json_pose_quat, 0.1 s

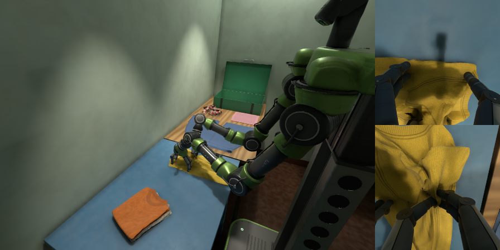R 553 -118 43, 0 -3 -100, 3 -100 3, 0, tips 0 -7 145, 12 5 147, -12 6 147. L 597 6 19, 0 0 -100, 100 -4 0, 105, tips 0 61 146, 12 -60 147, -12 -60 146. Base. Camera 210 761 742, 37 -81 -46, -90 -43 2
{"right": {"position": [0.553, -0.118, 0.043], "rotation": [0.017, 1.000, 0.015, -0.002], "gripper": 0.000, "thumb": [0.000, -0.007, 0.145], "index": [0.012, 0.005, 0.147], "middle": [-0.012, 0.006, 0.147]}, "left": {"position": [0.597, 0.006, 0.019], "rotation": [0.000, -0.720, -0.694, -0.001], "gripper": 0.105, "thumb": [0.000, 0.061, 0.146], "index": [0.012, -0.060, 0.147], "middle": [-0.012, -0.060, 0.146]}, "base": [0.000, 0.000, 0.000]}

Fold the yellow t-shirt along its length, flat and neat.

{"right": {"position": [0.553, -0.117, 0.037], "thumb": [0.000, 0.021, 0.128], "index": [0.012, -0.017, 0.134], "middle": [-0.012, -0.017, 0.134]}, "left": {"position": [0.598, 0.011, 0.017], "rotation": [0.001, -0.720, -0.694, -0.001], "gripper": 0.104, "middle": [-0.012, -0.059, 0.146]}}
